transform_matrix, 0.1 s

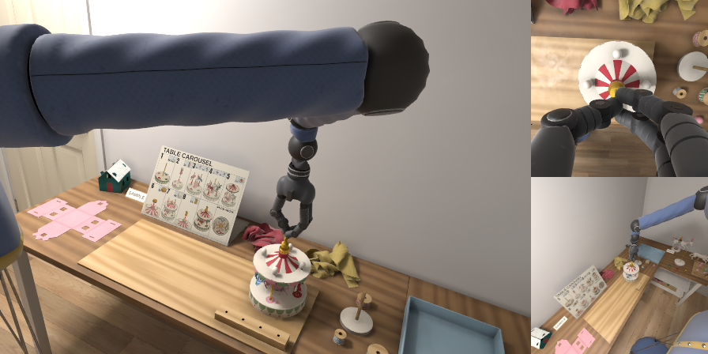R 772 -332 1035, 0 0 -100, 25 -97 0, 0, tips 0 -7 173, 15 4 176, -15 4 175. Base. Camera 16 -803 1645, 71 54 -45, 64 -76 10
matrix: 0.969 0.248 -0.003 0.772 0.248 -0.969 0.004 -0.332 -0.002 -0.005 -1.000 1.035; gripper: 0.000; thumb: 0.000 -0.007 0.173; index: 0.015 0.004 0.176; middle: -0.015 0.004 0.175
base: 0.000 0.000 0.000

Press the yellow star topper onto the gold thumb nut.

matrix: 0.969 0.247 -0.003 0.773 0.247 -0.969 -0.001 -0.334 -0.004 0.001 -1.000 1.031; thumb: 0.000 0.017 0.156; index: 0.015 -0.012 0.166; middle: -0.015 -0.012 0.165
